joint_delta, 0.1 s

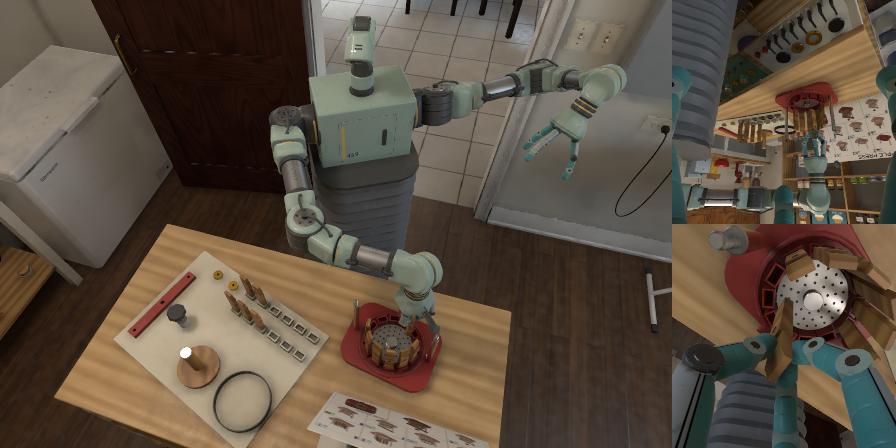R joints 92 5 -92 65 -121 107 -47, 574 19 199, -1 2 -100, -29 -96 -2, 5, tips 0 -15 146, 5 6 144, -6 6 144. L joints 111 107 -78 109 -99 129 22, 258 468 362, 22 -54 -82, 65 71 -29, 142, tips 0 82 147, 71 -41 147, -71 -41 147. Torso joints 493. Base. Camera 1009 -220 1279, -58 7 -81, 18 98 -4

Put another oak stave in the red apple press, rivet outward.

R472455497400490467506495t500515492i488490491m511491492 L501501501502501500502500 B500500500
